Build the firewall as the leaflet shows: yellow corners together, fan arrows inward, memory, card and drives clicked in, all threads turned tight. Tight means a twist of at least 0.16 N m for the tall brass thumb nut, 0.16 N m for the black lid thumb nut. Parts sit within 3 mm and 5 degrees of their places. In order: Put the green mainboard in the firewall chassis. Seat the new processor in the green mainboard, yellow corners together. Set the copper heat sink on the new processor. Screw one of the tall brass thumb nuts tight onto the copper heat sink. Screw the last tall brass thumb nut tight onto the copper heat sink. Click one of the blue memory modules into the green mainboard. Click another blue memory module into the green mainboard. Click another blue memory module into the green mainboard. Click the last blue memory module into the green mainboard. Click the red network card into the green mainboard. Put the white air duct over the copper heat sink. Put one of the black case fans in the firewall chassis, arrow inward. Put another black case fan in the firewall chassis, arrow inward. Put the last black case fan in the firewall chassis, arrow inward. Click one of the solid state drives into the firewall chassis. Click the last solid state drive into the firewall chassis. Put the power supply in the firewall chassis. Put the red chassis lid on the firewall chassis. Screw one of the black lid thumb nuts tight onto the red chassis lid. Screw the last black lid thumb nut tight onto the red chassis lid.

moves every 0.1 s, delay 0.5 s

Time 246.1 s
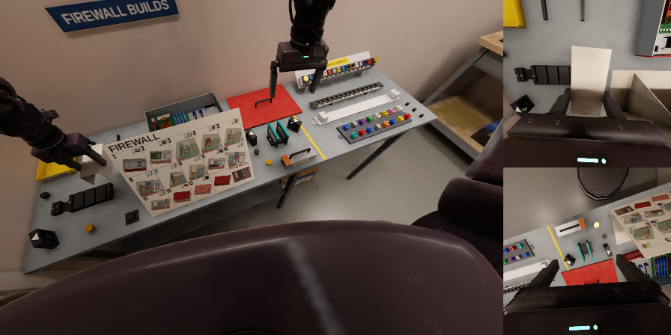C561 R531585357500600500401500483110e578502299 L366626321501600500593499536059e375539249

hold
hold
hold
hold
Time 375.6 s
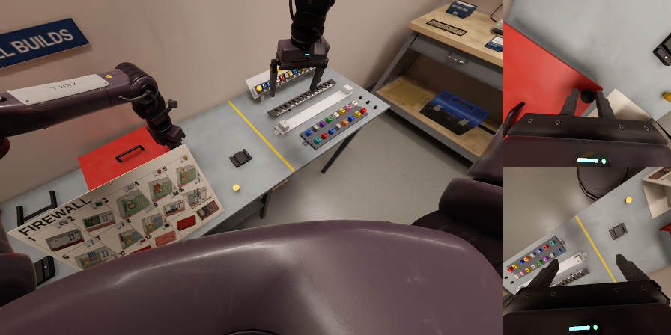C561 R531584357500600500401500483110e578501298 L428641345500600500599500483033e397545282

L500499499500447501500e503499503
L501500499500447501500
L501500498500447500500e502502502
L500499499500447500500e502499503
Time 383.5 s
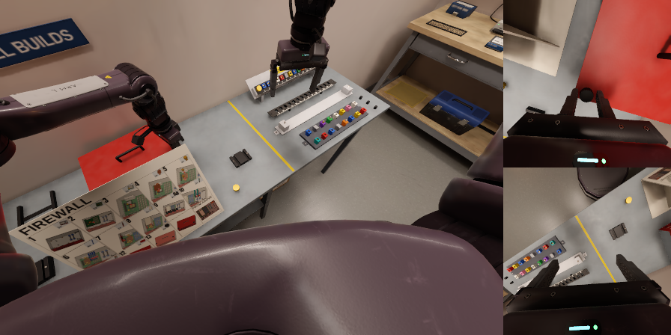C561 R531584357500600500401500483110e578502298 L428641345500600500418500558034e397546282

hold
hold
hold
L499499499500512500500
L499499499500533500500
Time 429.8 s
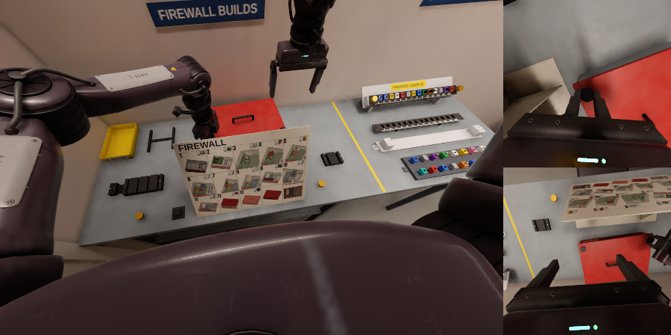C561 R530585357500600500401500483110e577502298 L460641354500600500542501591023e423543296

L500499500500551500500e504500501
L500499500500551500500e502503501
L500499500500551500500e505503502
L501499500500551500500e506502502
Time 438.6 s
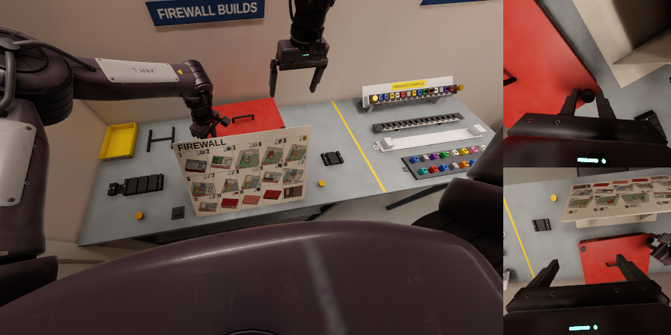C561 R530584357500600500401500483110e577501298 L460641354499600500456500410034e427534296

L500499498500449500500
L499500499500450500500
L499500499500450500500
L500499498501450500500e501505500
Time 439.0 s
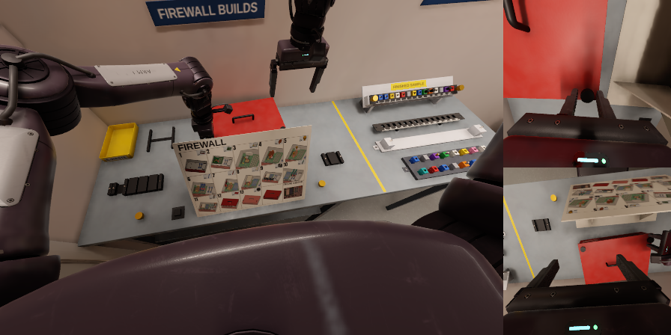C561 R530584357500600500401500483110e577501298 L460641354499600500536500407034e423540296

L500499498501450500500e502498501
L500499498500450500500
L500499499500450500500e504504502
L499499499500450500500e504503501
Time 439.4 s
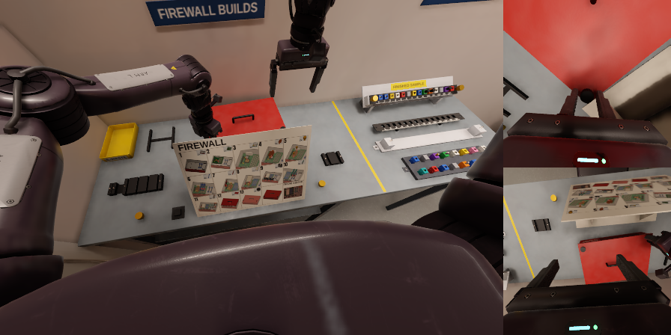C561 R530584357500600500401500483110e577501298 L460641354500600499591500458034e422546296

L499499499500450500500e504499502
L499500498500449500500e503500502
L500499498500449500500e503501502
L500499498500450500500e503501502
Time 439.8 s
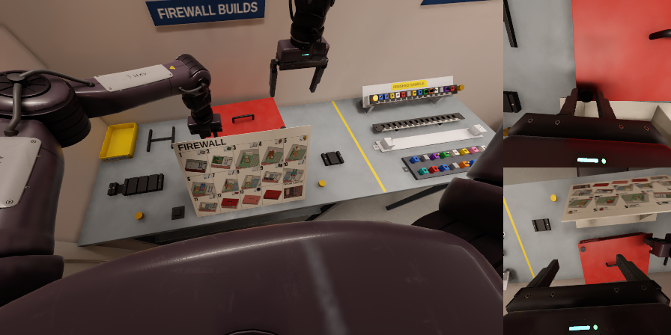C561 R530584357500600500401500483110e577501298 L460641354500600500595500532034e421546296

L500499498500450500500e503503501
L500499498500453501500e505501502
L499499498500471501500
L499499499501490500500
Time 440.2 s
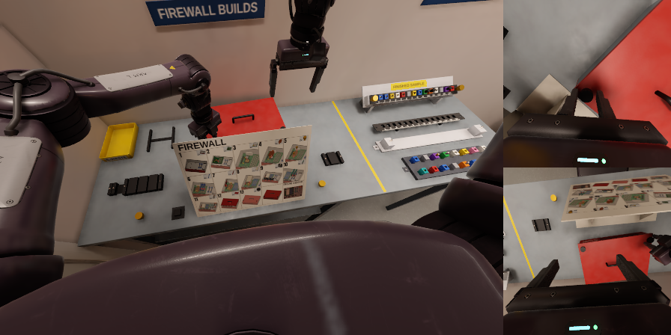C561 R530584357500600500401500483110e577501298 L460641354500600500546500589034e421546296

hold
L500499498500500500479
hold
L500499499
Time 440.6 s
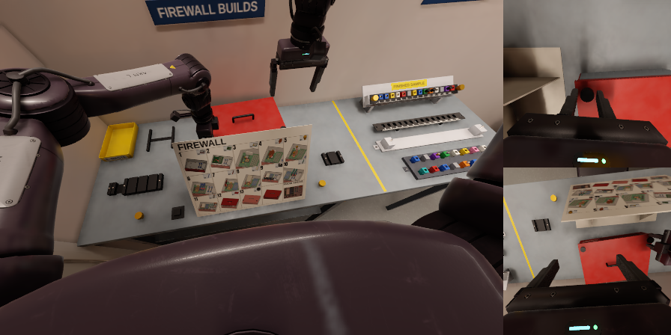C561 R530584357500600500401500483110e577501297 L460640354499600500485500599034e422545296

hold
hold
hold
L499500499500504500500
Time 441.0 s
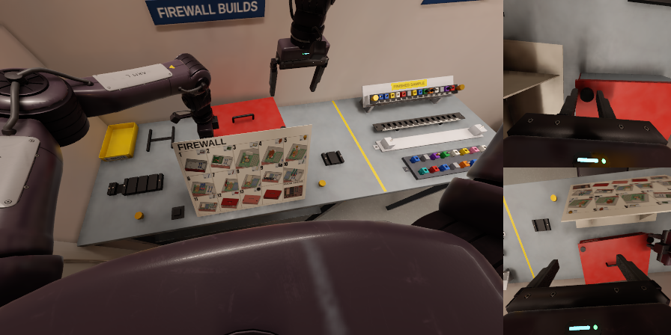C561 R530583357500600500401500483110e577501298 L460640354500600500483500599034e421545296

L499500499500521500500e505493502
L499500499500540500500
L499500499500549500500
L499500499500551500500
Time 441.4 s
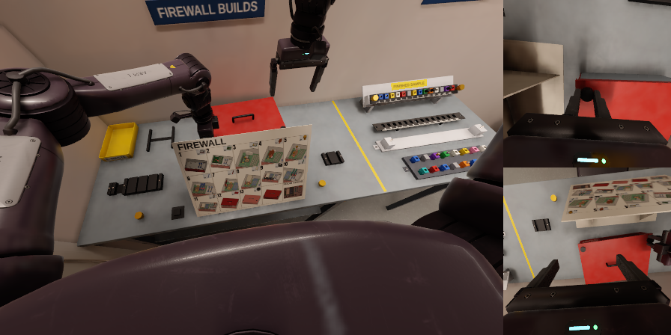C561 R530583357500600500401500483110e577501298 L460640354500600500483500599023e422546296

L499500500500551500500
L499500500500551500500e510486501
L499500500500550500500e508491501
L500500500500551500500e505498501
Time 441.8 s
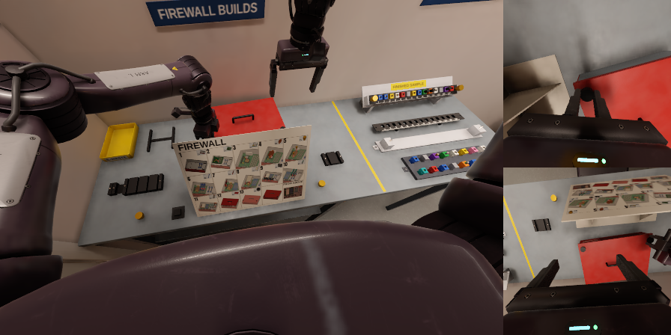C561 R530584357500600500401500483110e577502298 L460641354499600500533500595023e423542296

L500500500500551500500e504500501
L500499500500551500500e506502502
L500499500500551500500e506502502
L500499500500551500500e505503502
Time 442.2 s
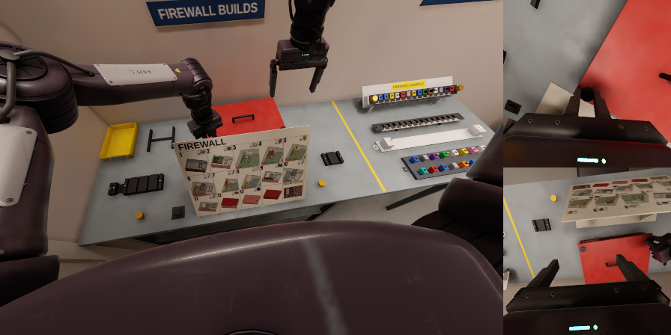C561 R530584357500600500401500483110e577502298 L460641354500600500589500546023e425537296

L501499500500550500500e504505502
L501499500500550500500e505504502
L501499500500551500500e506502502
L501499500500551500500e506502502
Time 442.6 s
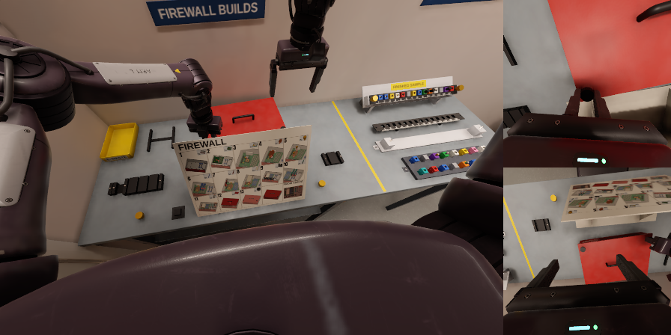C561 R530584357500600500401500483110e577501298 L460641354500600500596500471023e425536296

L502499500500551500500e506502502
L502499500500551500500
L502499499499551500500
L502499499499547500500e510494501
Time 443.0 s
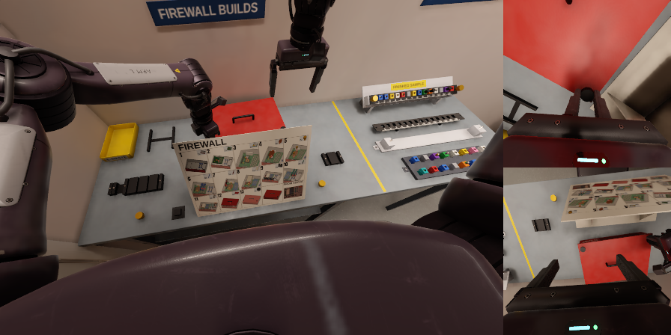C561 R530584357500600500401500483110e577501298 L460641354500600500557500418023e425537296

L502499499499530500500
hold
hold
hold
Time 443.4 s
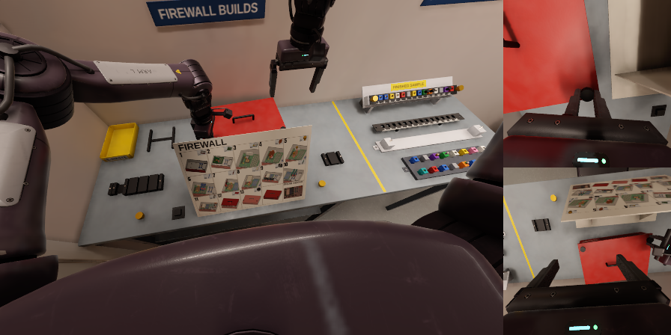C561 R530584357500600500401500483110e577502298 L460641354500600500475500403023e427534296

L502499498499500500511
hold
hold
hold
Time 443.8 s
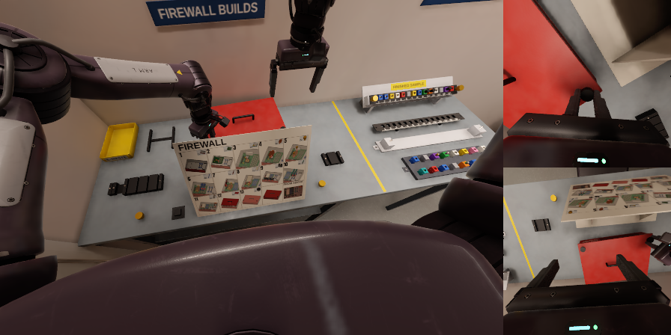C561 R530584357500600500401500483110e577501298 L460641354500600500450500413023e428533296

hold
L499500498500500500500
L499500498500489500500
L499499498500468500500
L499499499500454500500
L499500499500450500500
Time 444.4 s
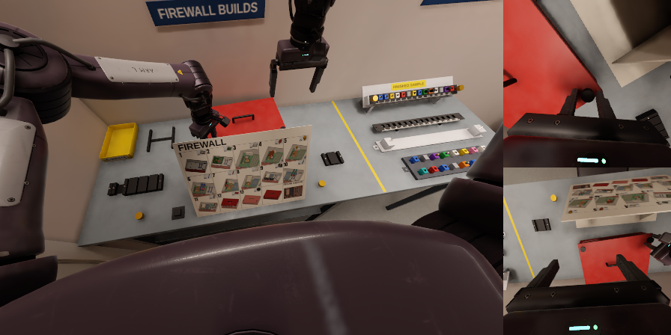C561 R530584357500600500401500483110e577501298 L460641354500600500450500413034e428533296

L500499498501450500500
L500499498501450500500
L500499498500450500500
L499499499500449500500
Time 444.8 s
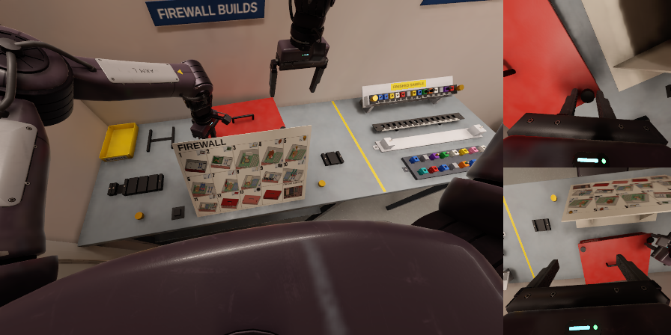C561 R530584357500600500401500483110e577501298 L460641354500600500480500402034e426536296

L499500498500450500500
L500500498500450500500
L500499499500450500500e502506502
L499499499500450500500e503502502
